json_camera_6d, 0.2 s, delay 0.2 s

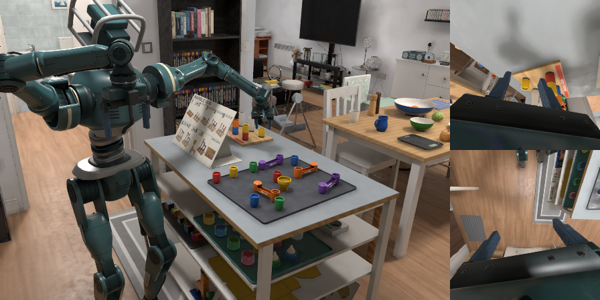R -269 -59 1067, -1 93 37, 70 -26 66, 110. L 200 -123 2010, 10 65 76, -98 -8 20, 56. Base. Camera 779, 1 -93 -38
{"right": {"position": [-0.269, -0.059, 1.067], "rotation": [-0.712, -0.270, 0.649, 0.702, -0.261, 0.662], "gripper": 0.110}, "left": {"position": [0.200, -0.123, 2.010], "rotation": [-0.188, 0.758, -0.624, -0.977, -0.079, 0.198], "gripper": 0.056}, "base": [0.000, 0.000, 0.000]}

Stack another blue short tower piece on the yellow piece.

{"right": {"position": [-0.269, -0.059, 1.067], "rotation": [-0.712, -0.270, 0.649, 0.702, -0.261, 0.662], "gripper": 0.110}, "left": {"position": [0.266, -0.074, 1.929], "rotation": [-0.261, 0.822, -0.506, -0.949, -0.122, 0.293], "gripper": 0.056}, "base": [0.000, 0.000, 0.000]}
